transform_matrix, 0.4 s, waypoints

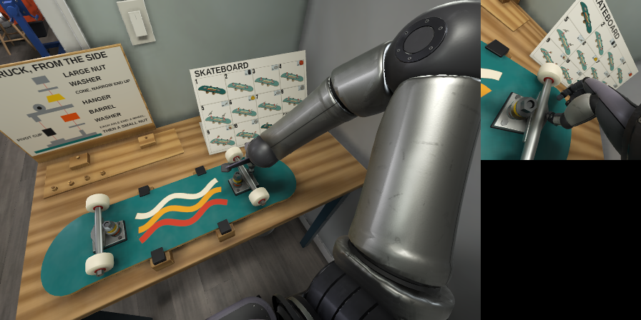R 460 -224 114, 0 0 -100, 94 -35 0, 18, tips 13 19 104, 13 61 105, 5 37 62, -8 33 55. Base. Head -25 52. Camera 119 -33 637, 56 -26 -79, -42 -91 0
matrix: 0.346 0.938 -0.002 0.460 0.938 -0.346 0.004 -0.224 0.003 -0.004 -1.000 0.114; gripper: 0.018; thumb: 0.013 0.019 0.104; index: 0.013 0.061 0.105; middle: 0.005 0.037 0.062; ring: -0.008 0.033 0.055
base: 0.000 0.000 0.000
head: -0.435 0.906

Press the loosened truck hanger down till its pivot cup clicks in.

matrix: 0.345 0.939 -0.001 0.460 0.939 -0.345 0.005 -0.224 0.004 -0.003 -1.000 0.101
